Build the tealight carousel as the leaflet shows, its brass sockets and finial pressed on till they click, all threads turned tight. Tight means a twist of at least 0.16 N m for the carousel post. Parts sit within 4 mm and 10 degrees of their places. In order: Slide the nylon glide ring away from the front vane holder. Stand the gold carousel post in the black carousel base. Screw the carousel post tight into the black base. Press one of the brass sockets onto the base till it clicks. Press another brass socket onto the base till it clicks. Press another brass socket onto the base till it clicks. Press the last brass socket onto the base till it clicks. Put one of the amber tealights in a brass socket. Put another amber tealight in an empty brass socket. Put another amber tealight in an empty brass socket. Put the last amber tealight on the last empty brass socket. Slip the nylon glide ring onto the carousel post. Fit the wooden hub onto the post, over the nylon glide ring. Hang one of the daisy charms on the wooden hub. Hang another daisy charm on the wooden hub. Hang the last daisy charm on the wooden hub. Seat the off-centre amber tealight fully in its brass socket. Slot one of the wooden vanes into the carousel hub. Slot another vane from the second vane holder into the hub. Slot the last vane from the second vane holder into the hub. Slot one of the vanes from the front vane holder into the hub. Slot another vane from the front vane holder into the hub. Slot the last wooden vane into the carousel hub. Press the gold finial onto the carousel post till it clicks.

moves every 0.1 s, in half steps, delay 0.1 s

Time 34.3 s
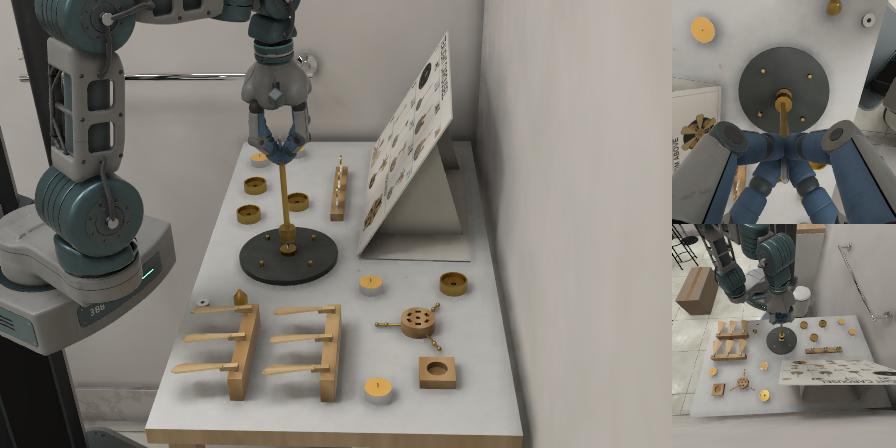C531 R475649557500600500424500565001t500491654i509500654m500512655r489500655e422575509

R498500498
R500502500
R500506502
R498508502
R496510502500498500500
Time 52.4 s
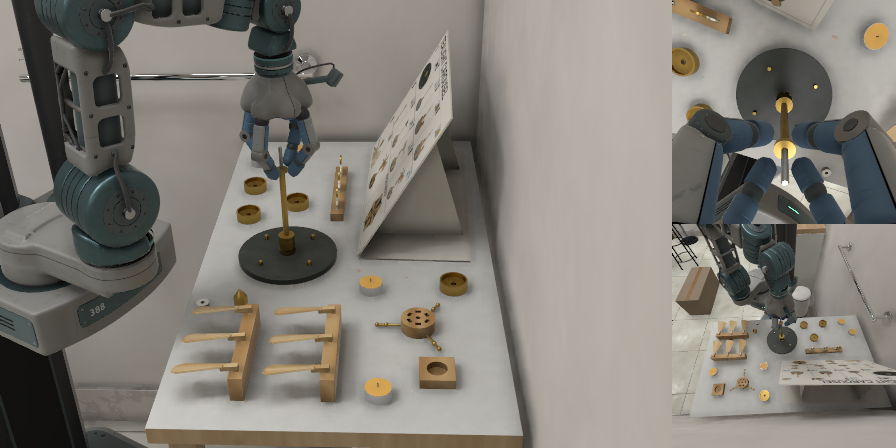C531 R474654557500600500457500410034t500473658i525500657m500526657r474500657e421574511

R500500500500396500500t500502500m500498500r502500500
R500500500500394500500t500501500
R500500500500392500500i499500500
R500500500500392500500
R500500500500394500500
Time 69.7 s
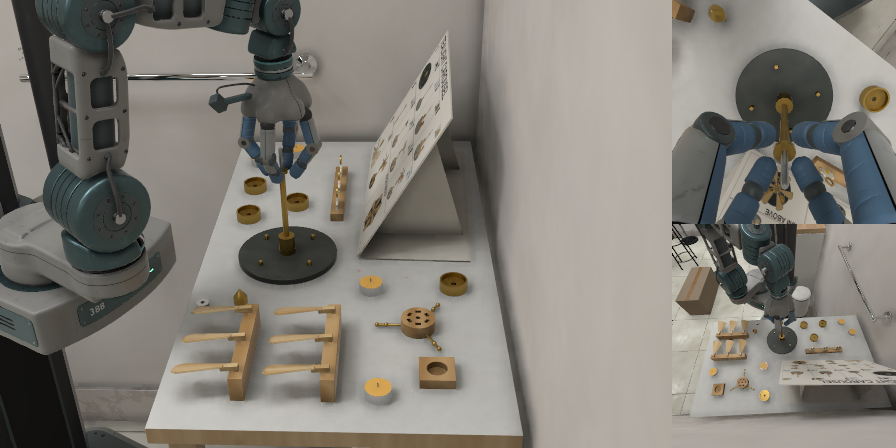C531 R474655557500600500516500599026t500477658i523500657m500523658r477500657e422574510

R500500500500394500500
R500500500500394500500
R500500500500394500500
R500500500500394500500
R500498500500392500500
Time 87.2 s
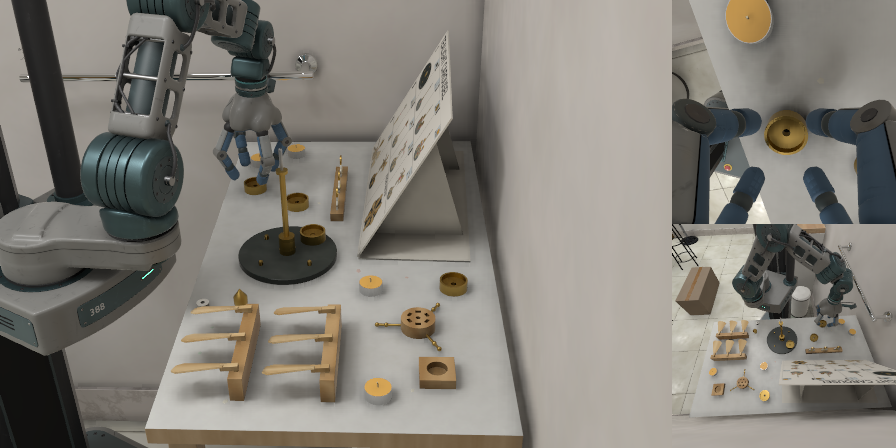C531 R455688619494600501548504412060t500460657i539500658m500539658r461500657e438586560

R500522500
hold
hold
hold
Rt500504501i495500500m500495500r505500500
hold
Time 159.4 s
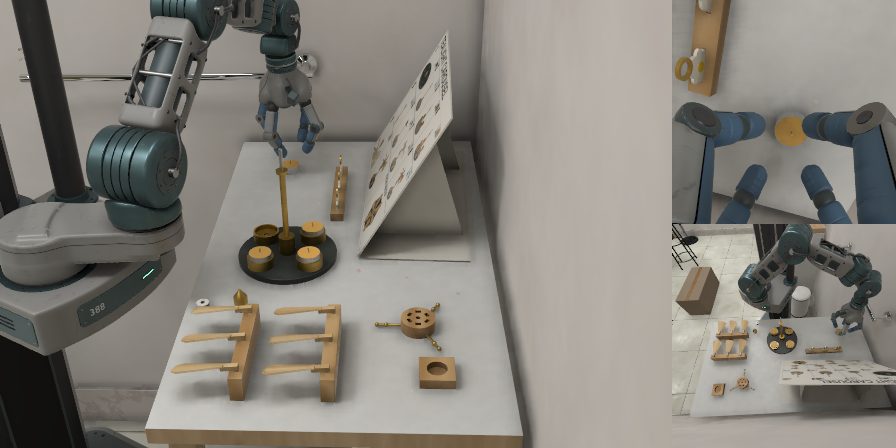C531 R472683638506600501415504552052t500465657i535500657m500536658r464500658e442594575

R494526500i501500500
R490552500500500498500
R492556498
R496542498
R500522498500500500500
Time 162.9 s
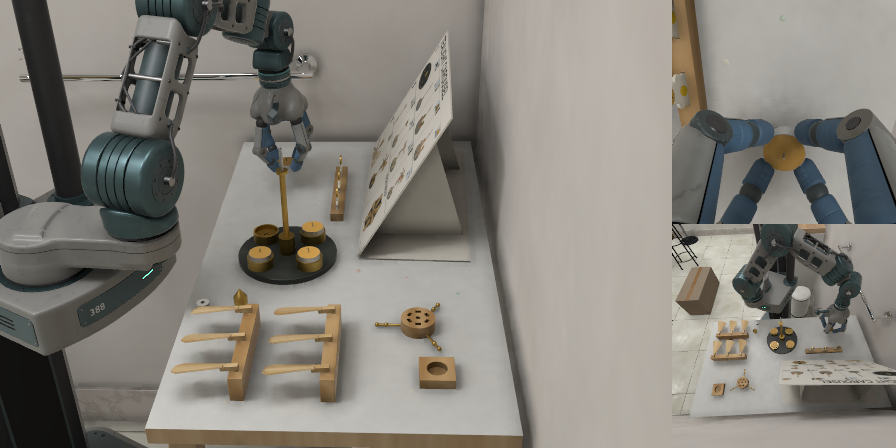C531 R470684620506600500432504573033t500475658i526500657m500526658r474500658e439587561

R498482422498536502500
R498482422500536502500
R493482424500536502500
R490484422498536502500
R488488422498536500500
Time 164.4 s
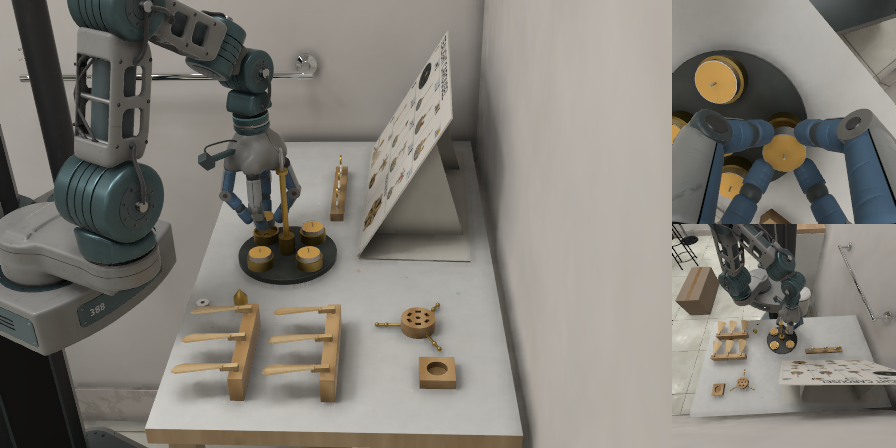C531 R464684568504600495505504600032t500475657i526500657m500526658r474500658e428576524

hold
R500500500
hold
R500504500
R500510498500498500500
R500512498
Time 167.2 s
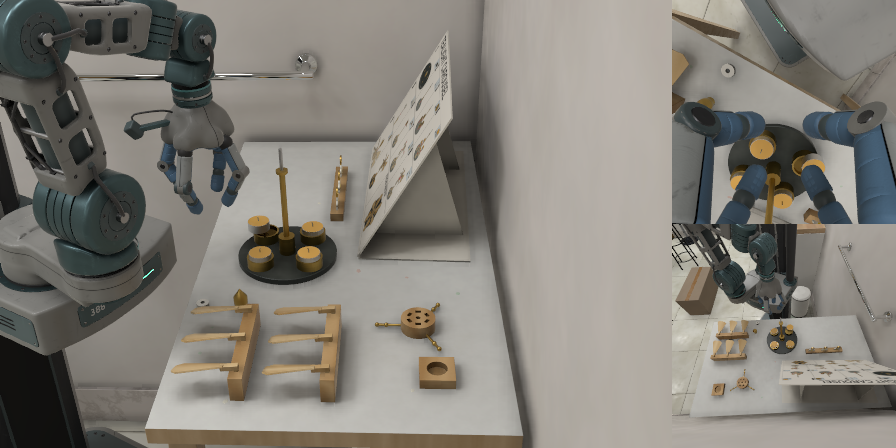C531 R444663546501600499534500594052t500464658i536500657m500536657r464500658e406575490

R496576416500526502500e460494497
R496576418502524502500e466494507
R493562430502520500500e474496511
R491544448500516500500e482498510
R495522472e490500506
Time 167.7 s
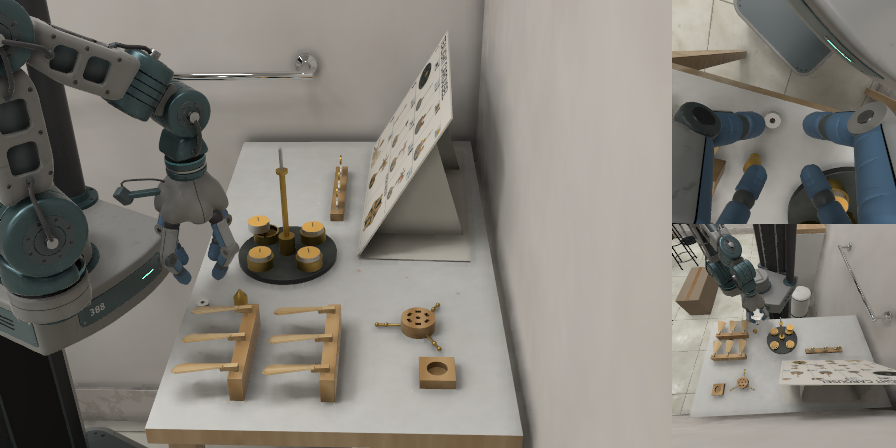C531 R442682525500600500554500584051t500464658i536500657m500535657r464500658e397573490

R500508490
hold
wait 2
Rt500511500i489500500m500489500r512500500
Rt500503499i496500499m500496499r505500498
Rt500504500i497500500m500497500r505500500
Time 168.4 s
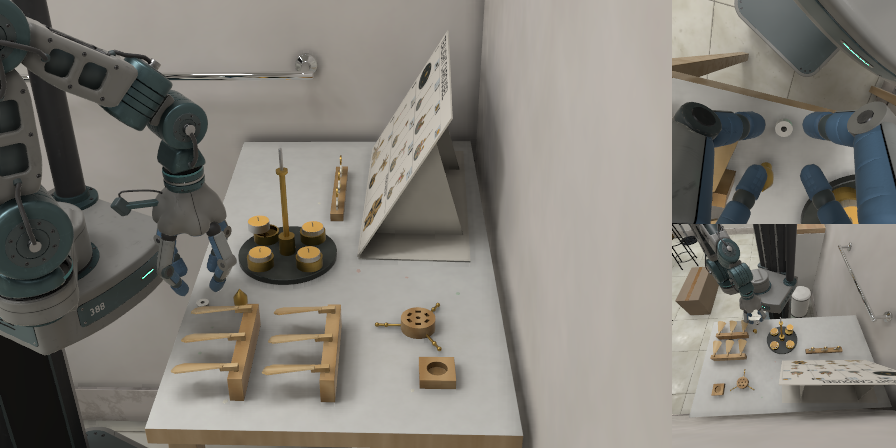C531 R442683523500600500556500583048t500466658i534500657m500534657r465500658e395573491

Rt500505500i496500500m500496500r505500500
Rt500504501i497500501m500497501r504500501
Rt500505500i496500500m500496500r505500500
Ri499500500m500499500r502500500
Rt500505498i494500498m500494498r507500497
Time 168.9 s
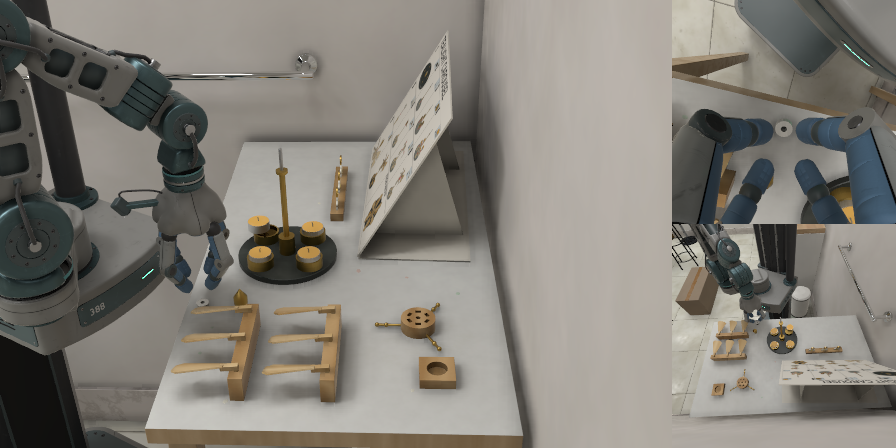C531 R442683523500600500555500583033t500474658i527500657m500527657r474500658e395573491

R500514500t500501500i498500500m500498500r501500500
R502540500e522506522
R504554500502500500500t500498501i500500501e527510533
R502550500e527510529
R500532500r499500500e520506516
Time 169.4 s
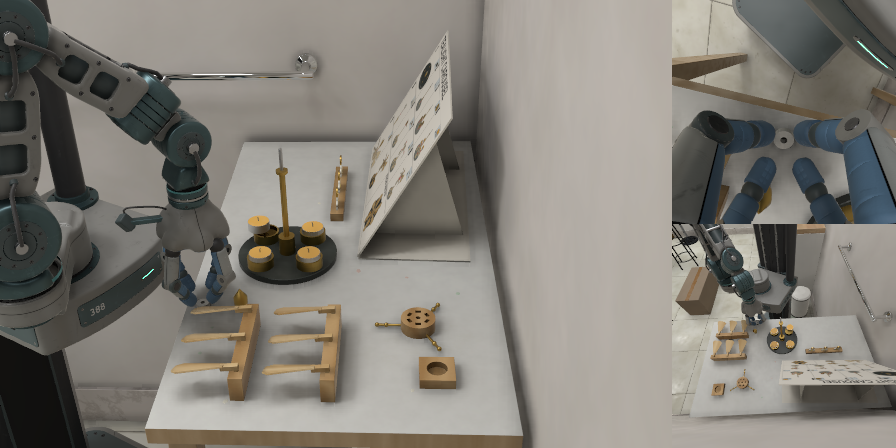C531 R442692523500600500556500583030t500476658i525500657m500525657r476500657e399575495

R500514500e508504506
hold
hold
R500500500
Rt500505500i495500500m500495500r505500500
hold
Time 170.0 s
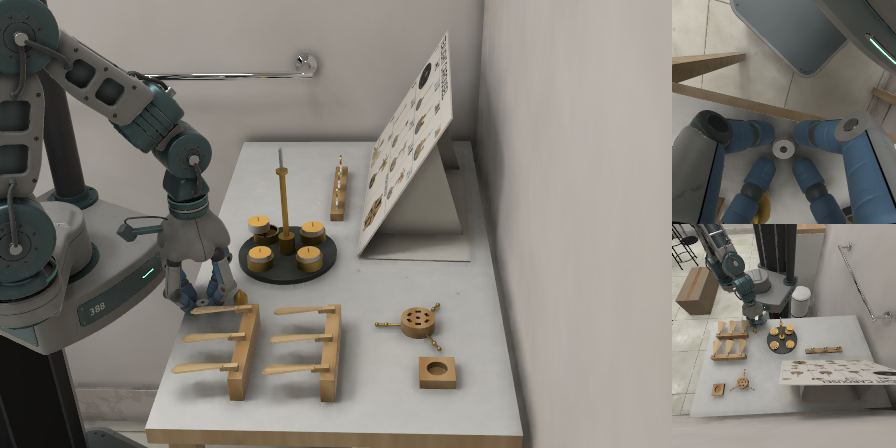C531 R442695523500600501555500583030t500475658i524500657m500525657r476500657e402575497

Rt500505500i495500500
Rt500503499i496500499m500497499r503500499
Rt500505498i492500497m500492497r507500497
Rt500501500i499500500m500499500r501500500
R502500504t500499501i501500501
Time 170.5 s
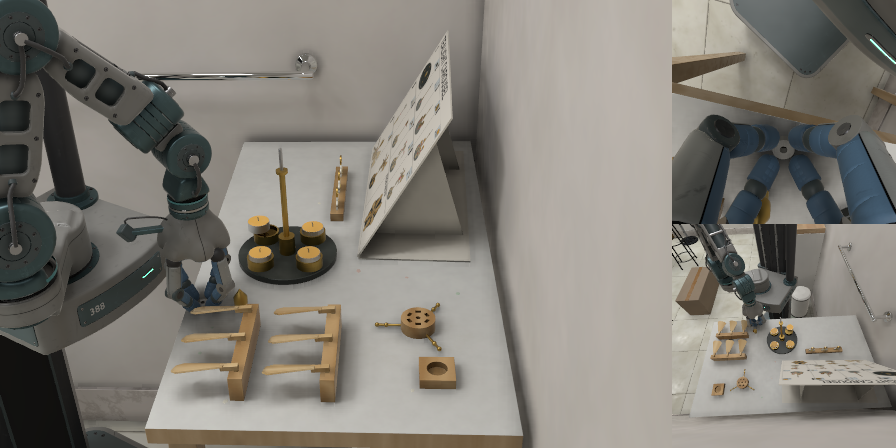C531 R442695523500600501555500583018t500482657i518500657m500519657r482500657e402575497

R501500526i503500501
R503500548r498500501
R503500562r499500501
R503500554
R501500532500500500500
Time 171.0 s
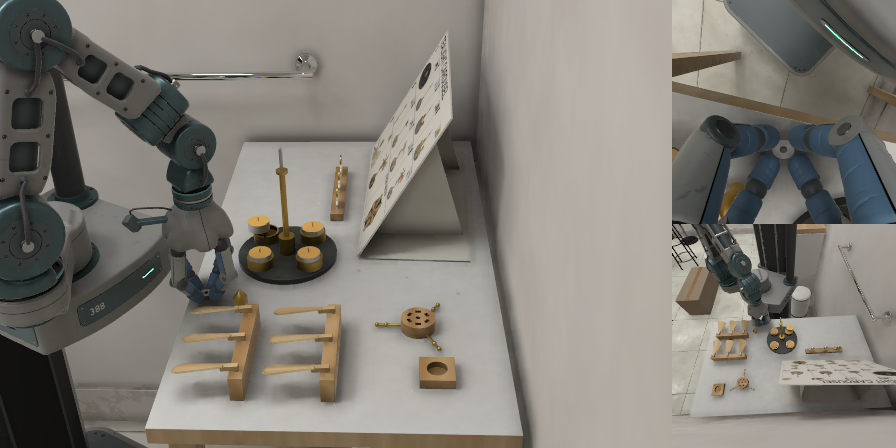C531 R443695531500600500556500583018t500481658i519500657m500519657r481500657e405576500

hold
hold
hold
R504500506500510508500
R506500512500520514500
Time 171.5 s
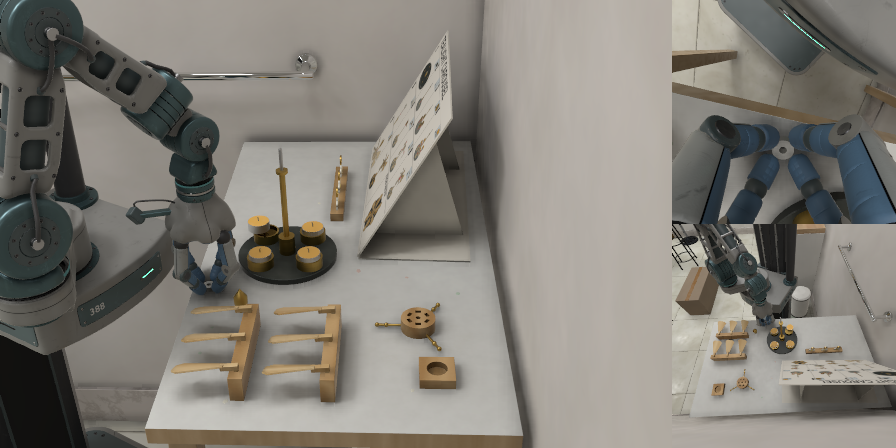C531 R443695536500600500556500583018t500481658i519500657m500519657r480500658e407576502

R510500516500524518500
R508500520500522518500
R507500534500520516500
R505500550500516512500
R505502562500510508500r500500499
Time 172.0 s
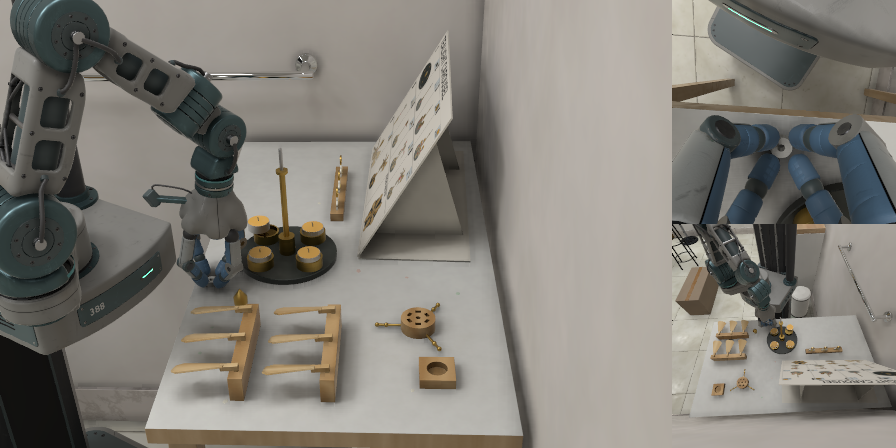C531 R444694541486599501570509571018t500481658i519500657m500519657r481500658e415579506

R503502566500506502500
R503502566
R501500566500500498500r499500500
R501500566500500496500m500501501
R501500566500500494500r500500501
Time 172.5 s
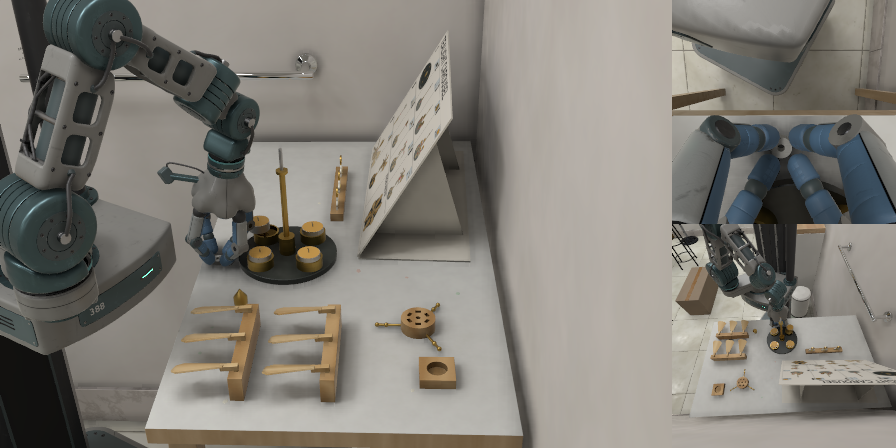C531 R445694557483599501573512567018t500481658i519500657m500518657r481500657e422582515

R501502564500500492500
R503502564500500490500
R505502564500500488500e499514536
R505502566500500488500
R511502564500500488500r499500500
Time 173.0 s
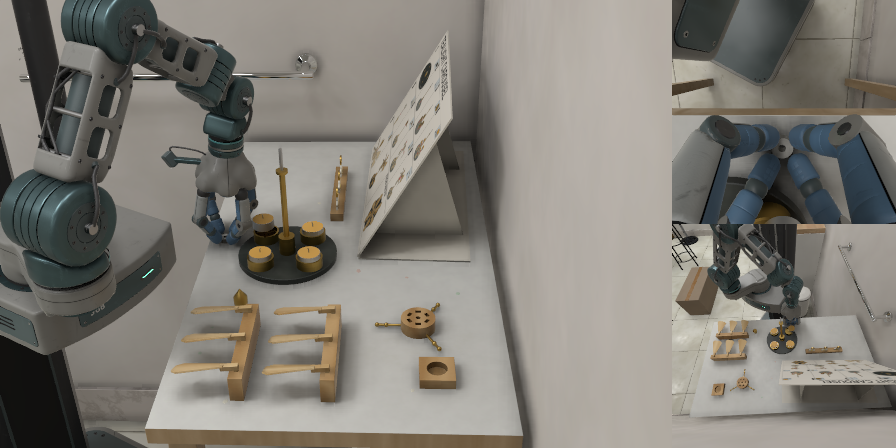C531 R446694574491600500574507567018t500481658i519500657m500518657r482500657e424584525

R519502562502500490500
R523500556502500492500
R521500550500500494500
R511500530500500496500
R504500510
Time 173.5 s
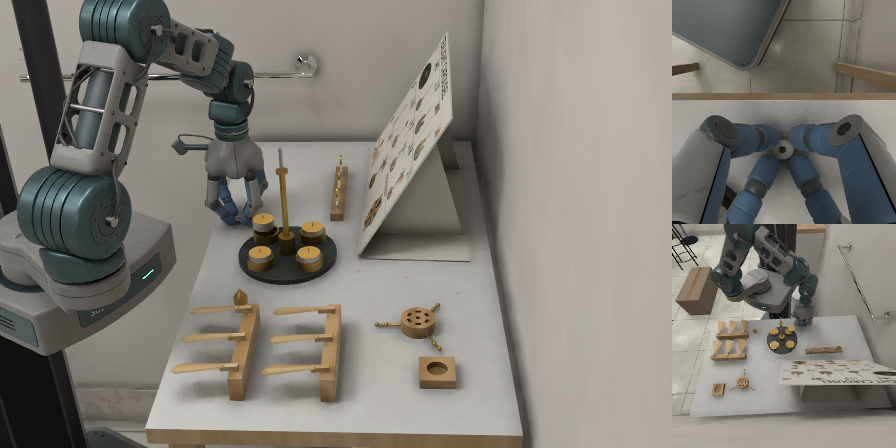C531 R450695590499600500574501567018t500481658i519500657m500519658r481500657e427588536

hold
hold
hold
Rt500494500i505500500m500506500r495500500
hold
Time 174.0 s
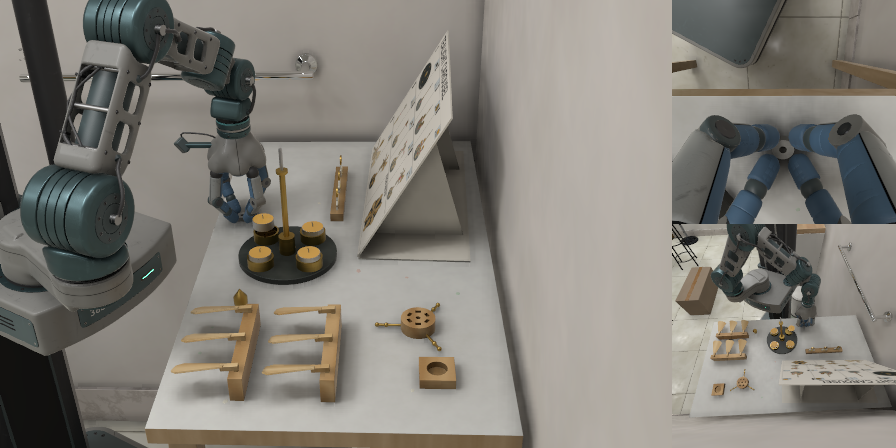C531 R451695591500600500574500567019t500481658i519500657m500519658r481500657e427589537

hold
hold
Rr499500500
hold
R500488500
R500468500
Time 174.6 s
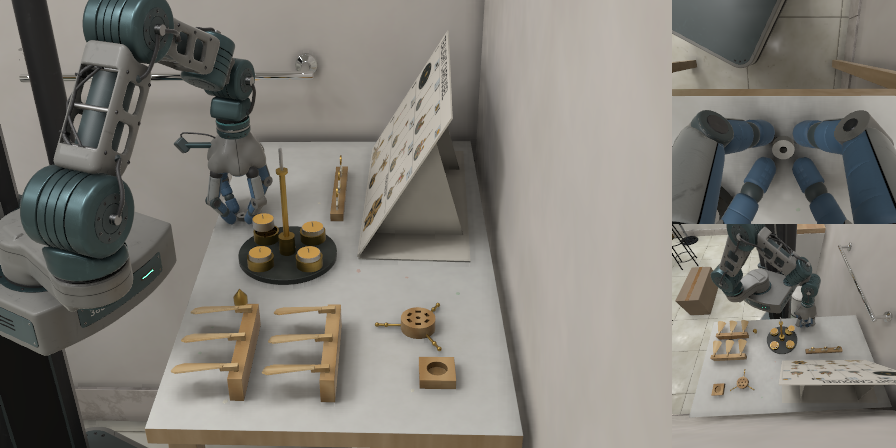C531 R451695591500600500574500567030t500475658i524500657m500525658r476500657e427589537

R488454502500504500500
R468454501500510500500
R456460501500512500500
R454468501500510500500
R466478501498506500500
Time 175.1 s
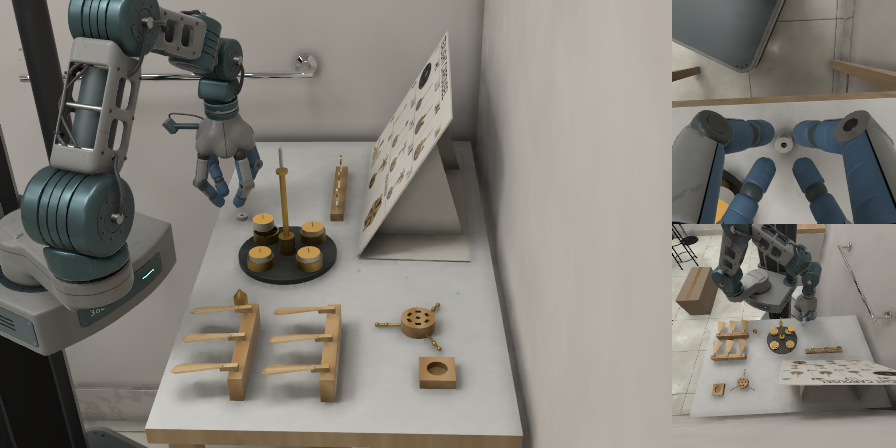C531 R445685592500600501578500563030t500475658i524500657m500525658r476500657e423584532

R482490502
R496498502500502500500
hold
hold
Ri501500500r499500500
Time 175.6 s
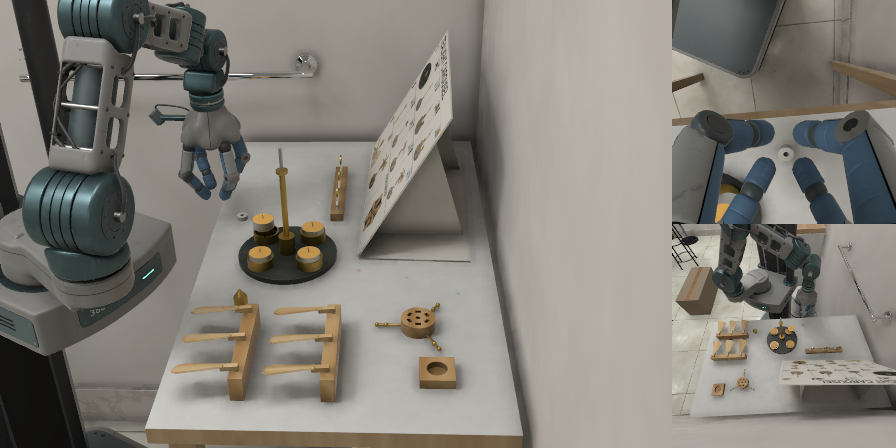C531 R441682592500600500580500560030t500475658i524500657m500525658r476500657e421583531

Rt500490503i514500504m500510503r486500504
Rt500468506i545500506m500532506r455500506
Rt500449504i576500496m500553504r424500496
Rt500446498i577500485m500557498r423500485
Rt500460494i554500481m500544494r446500481
Ri528500485r472500485
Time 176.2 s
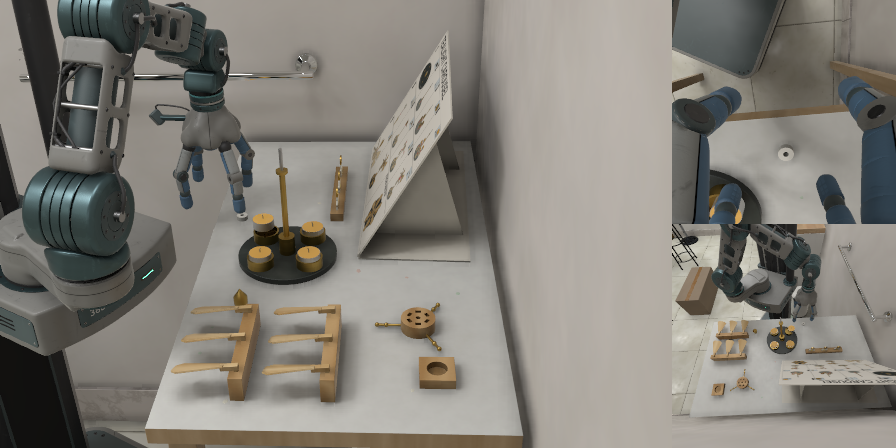C531 R441682592500600500580500560122t500428663i588500660m500569664r412500660e421583531

Ri514500490r486500490
Ri511500492r488500491
R502498500500502500500t500505499i509500492m500495499r491500492
R508490498500510500500t500511499m500488499
R516482496500522500500t500511499
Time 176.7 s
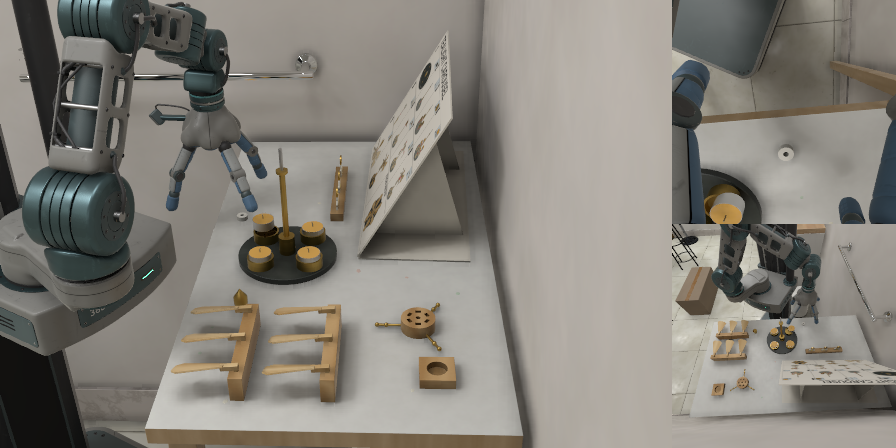C531 R441682592500600500580500560160t500408658i621500641m500593658r379500641e421583531

R524484492500530500500t500511500m500489500
R528492493500534500500t500512500m500488500
R526508497500536500500t500512500m500488500
R520522500500536500500t500511500m500488500
R516530500500536500500t500512500m500488500
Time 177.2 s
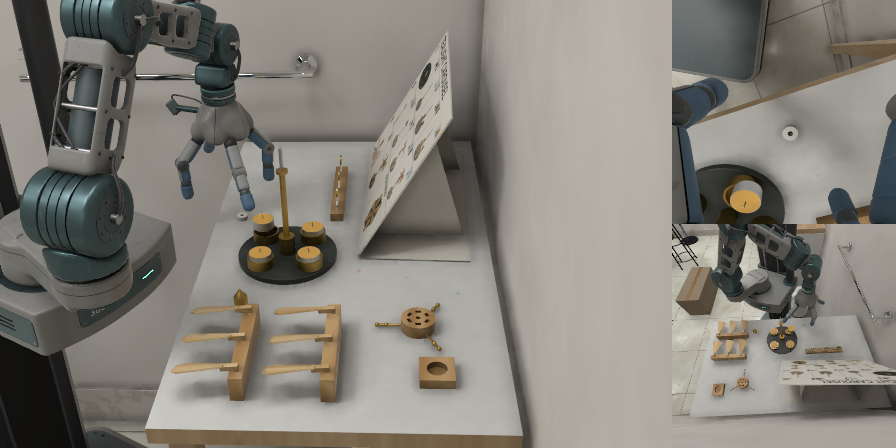C531 R447680591500600500593500537127t500427658i624500638m500574658r376500638e423583530

R512532500500536500500t500512500m500488500
R508532500500536500500t500512500m500488500
R506534502500534500500t500512500m500488500
R506536502500534500500t500512500m500488500
R506536502500534500500t500512494m500488500
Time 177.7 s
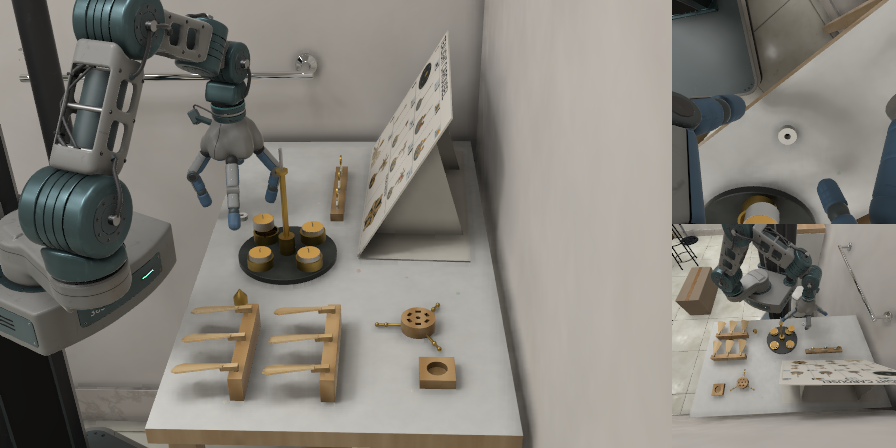C531 R450688591500600500600500505093t500445658i624500638m500557658r376500638e425587534

R504534500500524500500t500512484m500488491
R504528502502514500500t500512475m500488482
R502518500t500512476m500487472
Rt500511484m500488476
R500500498500500500500t500511493m500489485
